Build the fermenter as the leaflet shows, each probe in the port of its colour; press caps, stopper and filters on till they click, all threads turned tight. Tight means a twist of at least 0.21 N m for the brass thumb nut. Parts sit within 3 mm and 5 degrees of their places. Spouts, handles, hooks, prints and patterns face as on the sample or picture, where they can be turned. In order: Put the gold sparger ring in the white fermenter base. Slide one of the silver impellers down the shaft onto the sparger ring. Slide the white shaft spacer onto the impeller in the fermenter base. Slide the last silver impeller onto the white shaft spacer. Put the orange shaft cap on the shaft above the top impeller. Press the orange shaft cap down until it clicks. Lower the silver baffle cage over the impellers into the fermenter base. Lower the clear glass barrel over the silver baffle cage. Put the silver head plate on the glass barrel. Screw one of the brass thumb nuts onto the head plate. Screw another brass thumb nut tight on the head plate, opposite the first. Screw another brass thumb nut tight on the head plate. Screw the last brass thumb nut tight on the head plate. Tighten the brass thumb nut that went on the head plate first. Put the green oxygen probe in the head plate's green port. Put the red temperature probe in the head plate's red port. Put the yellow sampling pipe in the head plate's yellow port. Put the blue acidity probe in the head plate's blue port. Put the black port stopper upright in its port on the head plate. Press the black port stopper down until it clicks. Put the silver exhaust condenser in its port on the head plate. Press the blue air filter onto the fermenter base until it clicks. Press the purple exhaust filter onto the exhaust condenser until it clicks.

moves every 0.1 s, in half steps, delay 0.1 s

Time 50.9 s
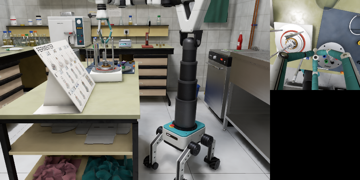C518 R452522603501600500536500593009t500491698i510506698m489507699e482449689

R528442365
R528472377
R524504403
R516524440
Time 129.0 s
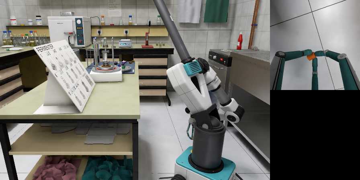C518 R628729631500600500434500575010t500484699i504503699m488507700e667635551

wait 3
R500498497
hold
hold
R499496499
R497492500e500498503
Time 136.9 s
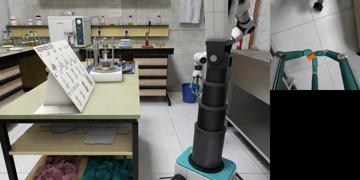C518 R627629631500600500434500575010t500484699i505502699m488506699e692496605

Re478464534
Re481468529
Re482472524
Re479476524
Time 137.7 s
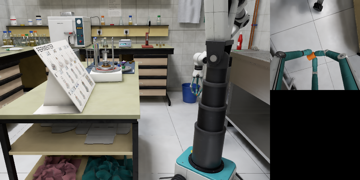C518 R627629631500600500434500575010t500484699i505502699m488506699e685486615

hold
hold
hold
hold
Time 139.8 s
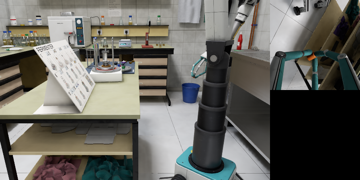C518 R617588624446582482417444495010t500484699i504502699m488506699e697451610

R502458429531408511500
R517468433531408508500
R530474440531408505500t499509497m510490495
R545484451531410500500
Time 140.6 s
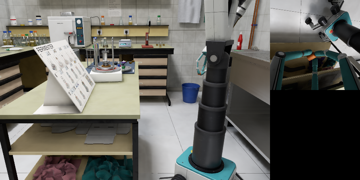C518 R626580605469589467472458414010t500484699i505502699m488506699e695440610

R526452519531406502500
R505426538533402507500
R491410550534400508500
R487402560534402505500
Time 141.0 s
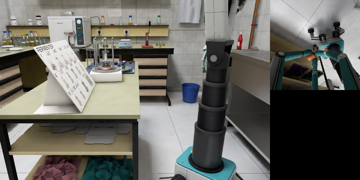C518 R633574608485595472521475405010t500484699i505502699m488506699e693433609

R490400565535406501500
R495402568535414498500
R500408566535422495500e491432469
R501426554528440494500e494448475
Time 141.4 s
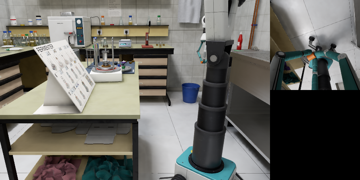C518 R632559619495599486568493427010t500484699i505502699m488506699e692422605

R502446538521458495500
R499470521511476497500
R500486508
hold
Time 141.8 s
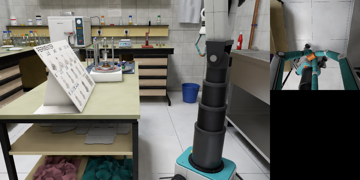C518 R633549628499600499586500448010t500484699i505502699m488506699e691414601

R500498497501500499500
R500498497
hold
hold
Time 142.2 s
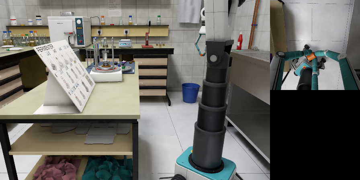C518 R633549628500600500587500450010t500484699i505502699m488506699e690414601

Re513514498
Re530532495
Re544550492
Re551560491
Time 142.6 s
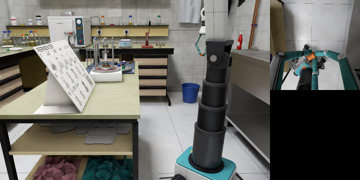C518 R633549629500600500586500450010t500484699i505502699m488506699e692415601

Re548562491
Re545562491
Re539560491
Re537558491
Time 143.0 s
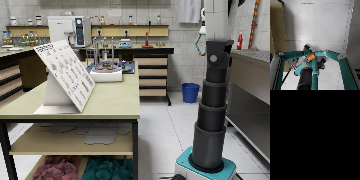C518 R633549629500600500586500450010t500484699i505502699m488506699e699424599

Re530554493
Re527554493
Re525552491
Re523548491
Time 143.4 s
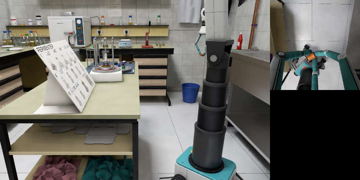C518 R633549629500600500586500450010t500484699i505502699m488506699e705433598

Re524548490
Re520546491
Re520546491
Re517544491
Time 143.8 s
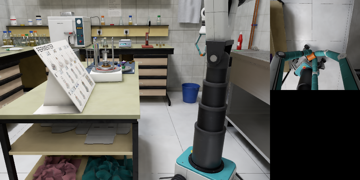C518 R633549628500600500586500450010t500484699i505502699m488506699e708441597

Re513544493
Re515542490
Re511544491
Re513542490
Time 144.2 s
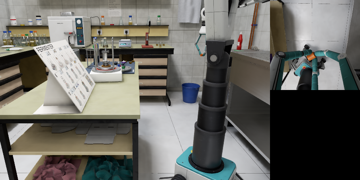C518 R633549629500600500586500450010t500484699i505502699m488506699e711448595

Re513542490
Re508544491
Re508542491
Re508542491
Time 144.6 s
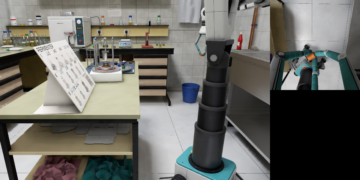C518 R633549628500600500586500450010t500484699i505502699m488506699e712455594

hold
hold
hold
hold
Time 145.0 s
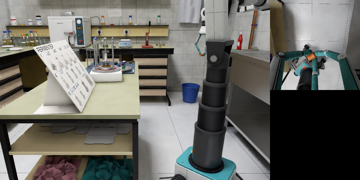C518 R633549628500600500586500450010t500484699i505502699m488506699e713461593

hold
R499488499
R496468501501500501500e494424506
R499454499e483358514
R500448494500500500500e472314520
R498454493e464318523
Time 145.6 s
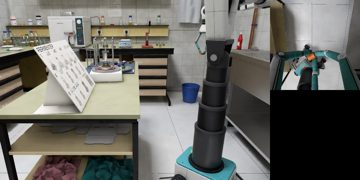C518 R633545629500600500586500450010t500484699i505502699m488506699e713454594

R497470494e459346525
Re465392519
hold
hold
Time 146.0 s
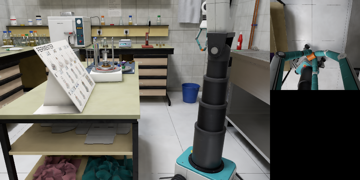C518 R633539629500600500586500450010t500484699i505502699m488506699e707429597

hold
hold
hold
hold
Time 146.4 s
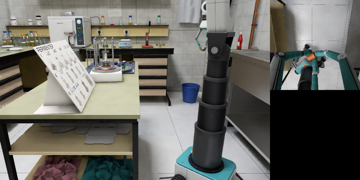C518 R633539628500600500586500450010t500484699i505502699m488506699e706427598

B500497504
B500493511
B501488520
B501483528
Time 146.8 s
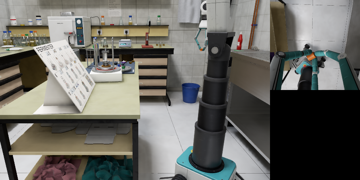C518 R631539630500600500587500451010t500484699i505502699m488506699e706427600

B502477535
B502473542
B503469549
B503465556
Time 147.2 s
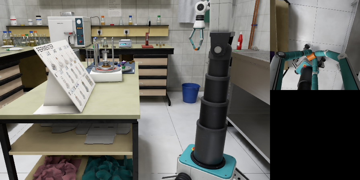C518 R623539640500600500592500461010t500484699i505502699m488506699e700427616

B504461562
B504458568
B505455573
B505453578
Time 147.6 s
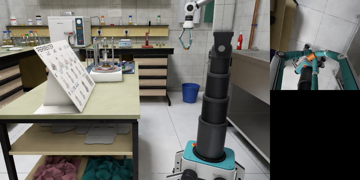C518 R605539654500600500598500478010t500484699i505502699m488506699e687427643

B506450581
B506448584
B507446586
Ri496498498 B507446588
